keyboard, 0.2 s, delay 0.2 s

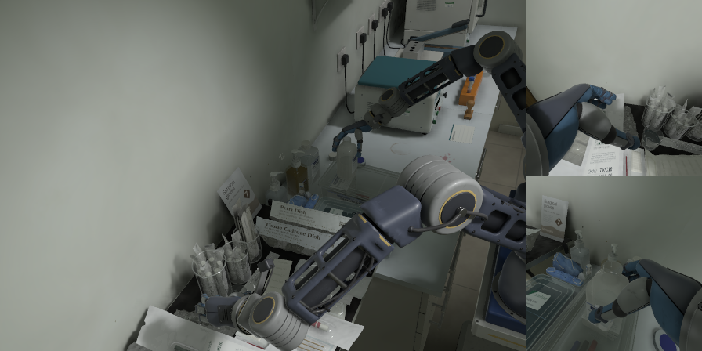R 173 896 1228, -33 79 -52, -85 -1 53, 71, tips 13 -3 105, 17 81 106, 3 81 105, -11 82 103. L -164 747 565, -4 67 74, 100 0 6, 75, tips 12 4 104, 18 -83 105, 4 -83 106, -11 -83 102. Camera 1791, -7 62 78, 99 12 0

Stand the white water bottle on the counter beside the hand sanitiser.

R> a1 r1 s1 i8 l3
